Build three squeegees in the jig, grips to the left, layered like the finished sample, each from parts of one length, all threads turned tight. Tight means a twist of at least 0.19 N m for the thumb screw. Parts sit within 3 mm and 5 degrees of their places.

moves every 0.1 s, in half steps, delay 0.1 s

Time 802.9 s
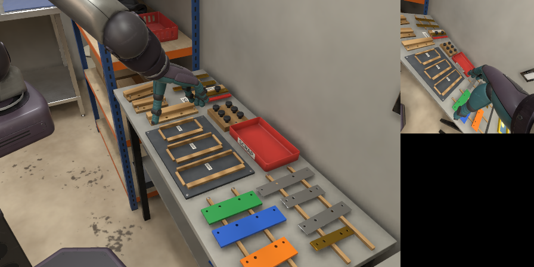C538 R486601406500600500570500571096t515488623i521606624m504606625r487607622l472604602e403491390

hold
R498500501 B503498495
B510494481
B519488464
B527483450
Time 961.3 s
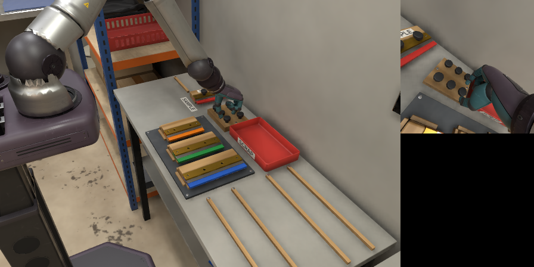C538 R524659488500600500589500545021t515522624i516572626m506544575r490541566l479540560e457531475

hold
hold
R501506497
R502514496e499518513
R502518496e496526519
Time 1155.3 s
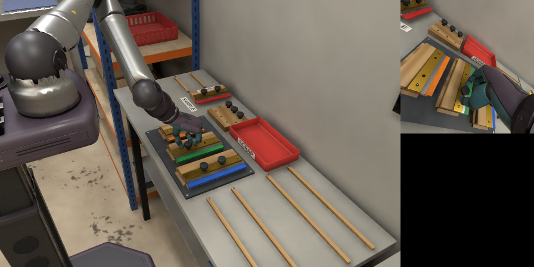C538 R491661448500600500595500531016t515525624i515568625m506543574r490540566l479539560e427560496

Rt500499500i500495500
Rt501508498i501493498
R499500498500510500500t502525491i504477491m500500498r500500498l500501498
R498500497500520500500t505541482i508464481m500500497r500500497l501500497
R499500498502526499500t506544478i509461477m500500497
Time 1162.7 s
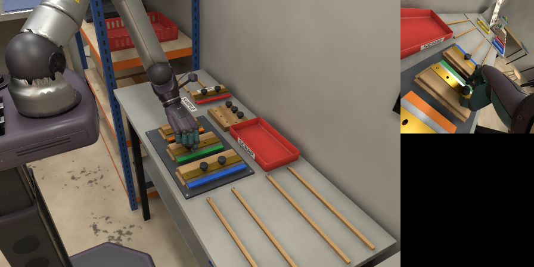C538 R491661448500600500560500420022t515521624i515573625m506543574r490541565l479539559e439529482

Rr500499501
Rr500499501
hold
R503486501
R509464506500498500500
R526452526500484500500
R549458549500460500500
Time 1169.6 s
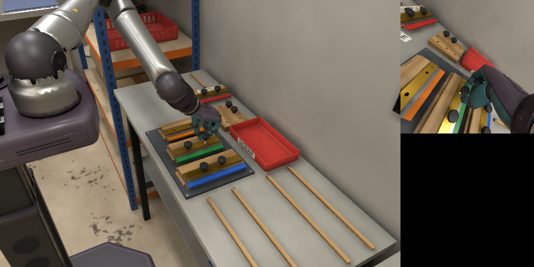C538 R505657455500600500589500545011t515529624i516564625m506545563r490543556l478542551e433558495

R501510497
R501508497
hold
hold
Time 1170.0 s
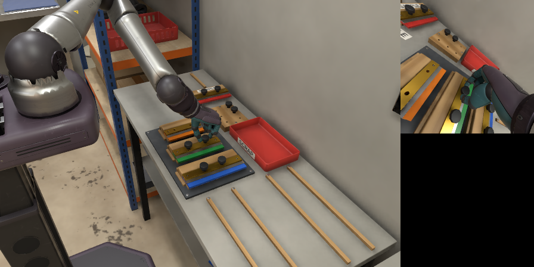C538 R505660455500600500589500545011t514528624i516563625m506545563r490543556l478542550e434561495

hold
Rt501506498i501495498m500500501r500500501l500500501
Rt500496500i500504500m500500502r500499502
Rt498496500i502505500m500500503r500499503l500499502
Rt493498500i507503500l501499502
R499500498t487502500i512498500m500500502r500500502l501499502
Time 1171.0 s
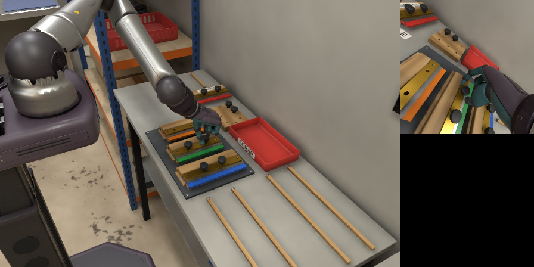C538 R505660455500600500589500545009t499530624i531562625m506545567r490542560l478541554e434561495

Rt510512499i492487497r500500501
Rt511507500i494492498
Rt512507499r500500501l500500501
Ri495493496m500500501
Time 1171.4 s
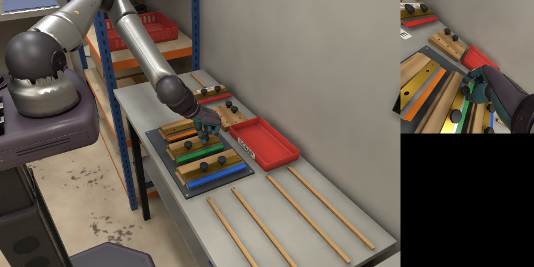C538 R505660455500600500589500545001t501535624i528557625m506545568r490542561l478541554e434561495

Rt513508498i494493496
Rt513509497i493492495
Rt513510497i493491496
Rt513511496i494490496
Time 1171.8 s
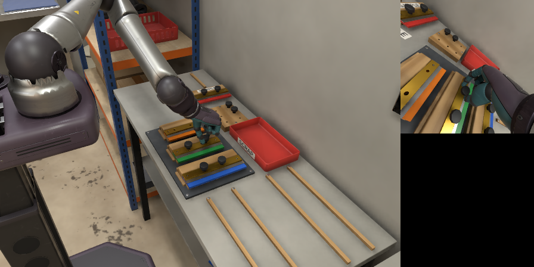C538 R505660455500600500589500545007t505531625i524560625m506545569r490542562l478541555e434561495

Rt512513496i496489496
Ri498489496
Rt504500499i498502500
Rt501497499i498505500
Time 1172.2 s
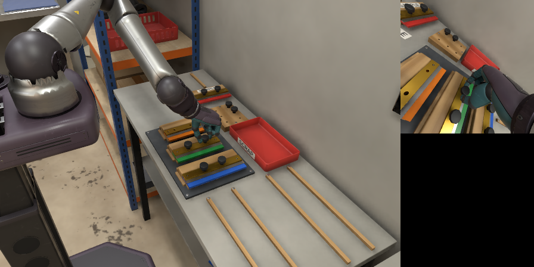C538 R505660455500600500589500545011t514528625i516563625m506545569r490542562l478541555e434561495

Rt500496500i499505500
Rt496498500i504503500
Rt489501500i510499500
Rt485506500i515494500
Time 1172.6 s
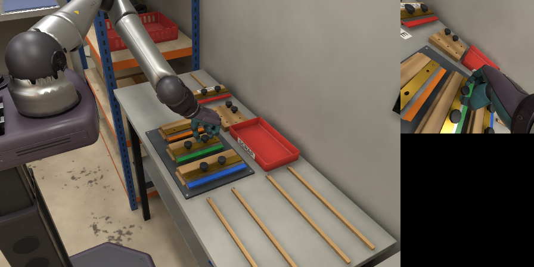C538 R505660455500600500589500545017t514524624i516568625m506545569r490542562l478541555e434561495

Rt486508500i513492500
Rt494509500i506491499
Rt503511499i497490498
Rt510513499i493488497
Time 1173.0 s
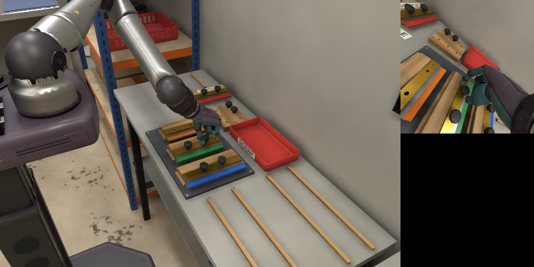C538 R505660455500600500589500545007t498531624i532560625m506545569r490542562l478541555e434561495

Rt512508500
Ri494492497
Rt511506499
Rt511507498i493492496
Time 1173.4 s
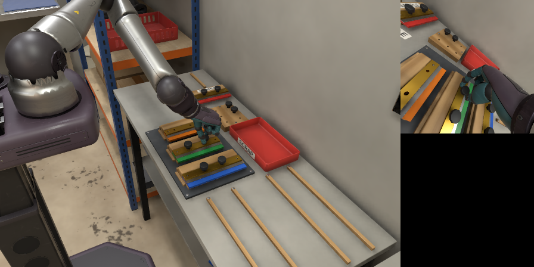C538 R505660455500600500589500545002t502534625i529557625m506545569r490542562l478541555e434561495

Rt512508497i493492496
Rt512509497i493492496
Rt513511497i494491496
Rt512512496i496490496
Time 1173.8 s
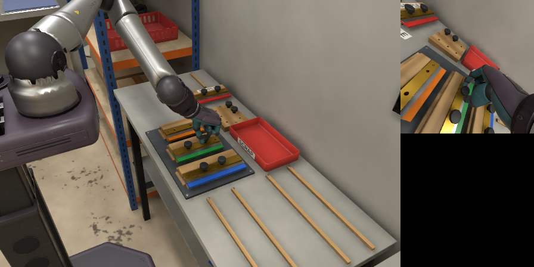C538 R505660455500600500589500545008t507530624i522561625m506545569r490542562l478541555e434561495

Ri497489496
Rt505500500i497501500
Rt503497500i498503500
Rt502496500i499505500
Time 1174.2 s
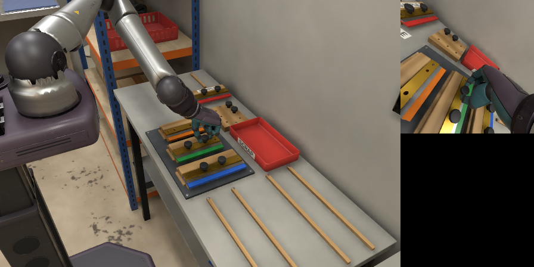C538 R505660455500600500589500545012t514528625i516563625m506545569r490542562l478541555e434561495

Rt499497500i502504500
Rt492500500i508501500
Rt485504500i513496500
Rt484508500i514492500
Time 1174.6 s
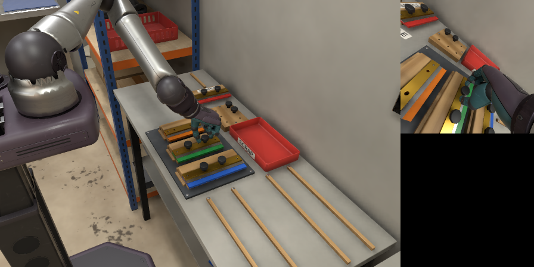C538 R505660455500600500589500545018t513524625i518568625m506545569r490542562l478541555e434561495

Rt490509499i508492499
Rt500510499i501491498
Rt508512499i494489497
Rt511512499i493488497
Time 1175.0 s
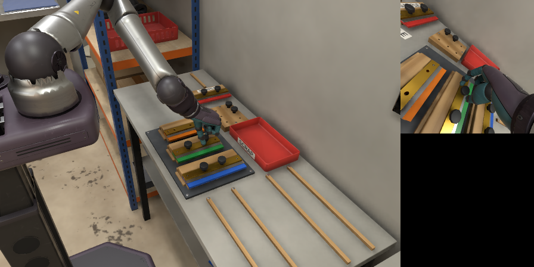C538 R505660455500600500589500545004t499533624i531559624m506545569r490542562l478541555e434561495

Rt511507500i494492498
Rt511507499
Rt512507498i495492496
Rt512508498i494492496
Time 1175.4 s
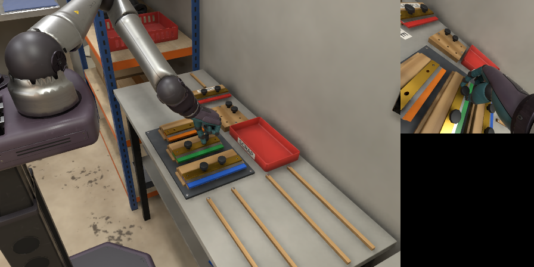C538 R505660455500600500589500545003t502534625i527558625m506545569r490542562l478541555e434561495

Rt513508497i493492496
Rt513510497i493491496
Rt513511496i494490496
Ri496489496
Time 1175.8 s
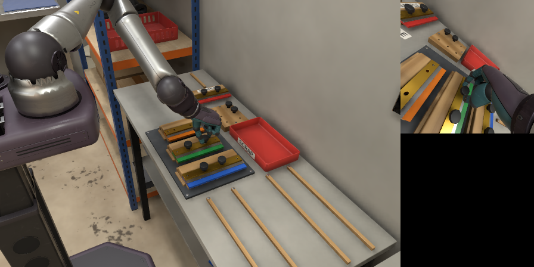C538 R505660455500600500589500545009t508529624i521562625m506545569r490542562l478541555e434561495

Rt509513496
Rt504499500i499502500
Rt503496500i499505500
Rt501496500i500505500
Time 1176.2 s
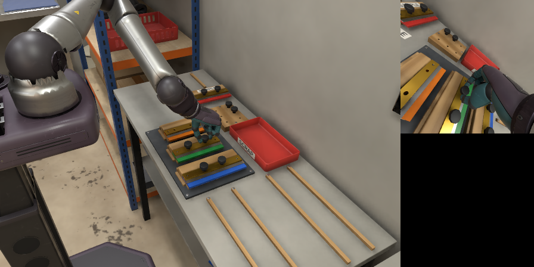C538 R505660455500600500589500545012t514527624i515563625m506545569r490542562l478541555e434561495

Rt495498500i505503500
Rt487502500i511498500
Rt484507500i515494500
Rt488509500i512491500
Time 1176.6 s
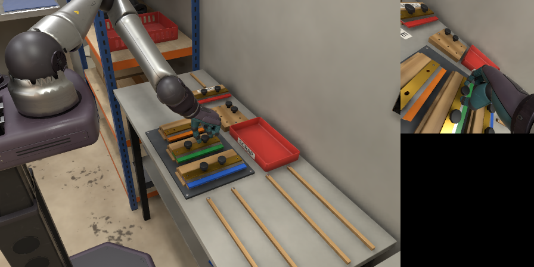C538 R505660455500600500589500545017t510524625i521567625m506545569r490542562l478541555e434561495

Rt496510499i504491499
Rt505511499i496489498
Rt510512498i492488496
Rt511507500i494491497
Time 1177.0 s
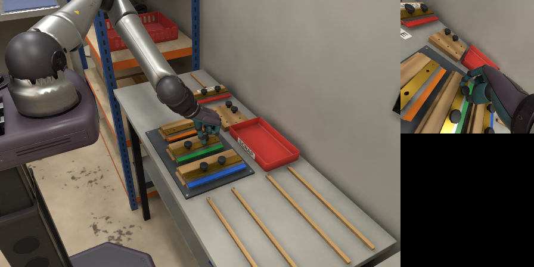C538 R505660455500600500589500545001t500535624i530557624m506545569r490542562l478541555e434561495

Rt511506500
Rt512506499i495492496
Rt512507498i493492496
Rt512508498i492492496
